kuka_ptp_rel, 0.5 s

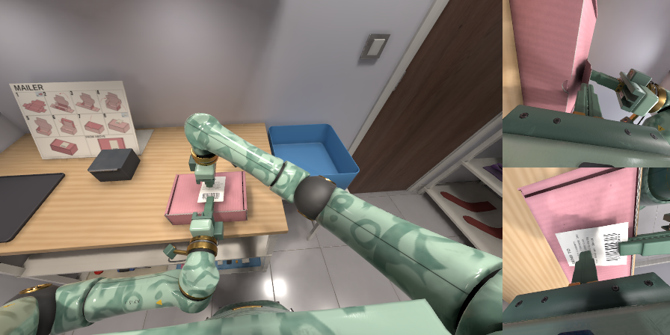R joints 61 -11 -56 71 89 -130 20, 469 101 100, 3 11 -99, -100 2 -3, 0. L joints 29 33 -85 125 -23 -104 29, 402 93 98, 99 -3 -14, 14 -1 99, 0. Torso joints 360. Base. Head -5 49. Camera 136 -6 544, 66 -5 -75, -8 -100 0

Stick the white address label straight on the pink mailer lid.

R: PTP_REL {A1 -1.05, A2 -0.09, A3 -0.34, A4 -1.27, A5 -2.60, A6 2.59, A7 -2.50}
L: PTP_REL {A1 0.10, A2 -0.05, A3 0.08, A4 -0.21, A5 0.08, A6 0.19, A7 0.02}
